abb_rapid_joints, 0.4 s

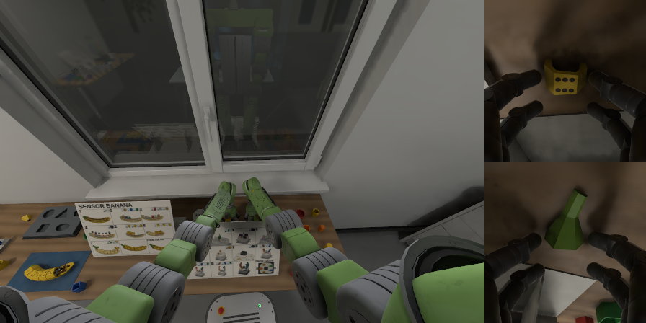R joints -12 24 23 21 145 104 -130, 484 -127 26, -29 -11 -95, 35 -94 0, 45, tips 18 -31 146, 18 31 147, -18 31 146, -18 -31 146. L joints -21 28 15 27 152 98 -111, 492 33 24, -21 4 -98, -19 -98 0, 46, tips 19 31 147, 18 -31 146, -18 -32 147, -18 32 146. Torso joints 831. Base. Camera 116 -8 918, 68 -7 -73, -10 -100 0
T_ROB_R: MoveAbsJ [-11.7,23.9,22.9,21.1,144.8,103.7,-130.4], vmax, fine, tool0;
T_ROB_R: g_MoveTo 45.3;
T_ROB_R: Set_thumb [18.3,-30.7,146.3];
T_ROB_R: Set_index [18.4,30.6,146.5];
T_ROB_R: Set_middle [-18.4,31.1,146.1];
T_ROB_R: Set_ring [-18.4,-31.0,146.3];
T_ROB_L: MoveAbsJ [-20.7,27.6,15.1,27.3,152.0,98.4,-111.0], vmax, fine, tool0;
T_ROB_L: g_MoveTo 46.5;
T_ROB_L: Set_thumb [18.6,31.0,147.0];
T_ROB_L: Set_index [18.4,-31.5,146.3];
T_ROB_L: Set_middle [-18.4,-32.0,146.7];
T_ROB_L: Set_ring [-18.4,32.0,146.5];
Set_torso [831.1];
Set_base [0.0,0.0,0.0];

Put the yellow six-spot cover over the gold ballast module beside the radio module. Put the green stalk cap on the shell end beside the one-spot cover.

T_ROB_R: MoveAbsJ [-11.7,24.8,21.3,20.9,145.5,102.2,-129.7], vmax, fine, tool0;
T_ROB_R: g_MoveTo 32.1;
T_ROB_R: Set_thumb [18.3,-23.8,146.3];
T_ROB_R: Set_index [18.4,23.7,146.5];
T_ROB_R: Set_middle [-18.4,24.4,146.1];
T_ROB_R: Set_ring [-18.4,-24.2,146.3];
T_ROB_L: MoveAbsJ [-20.8,28.8,13.4,26.7,152.8,96.6,-110.2], vmax, fine, tool0;
T_ROB_L: g_MoveTo 24.5;
T_ROB_L: Set_thumb [18.6,24.1,146.0];
T_ROB_L: Set_index [18.4,-26.9,145.4];
T_ROB_L: Set_middle [-18.4,-26.6,145.7];
T_ROB_L: Set_ring [-18.4,26.6,145.5];
Set_base [-0.1,0.1,0.0];
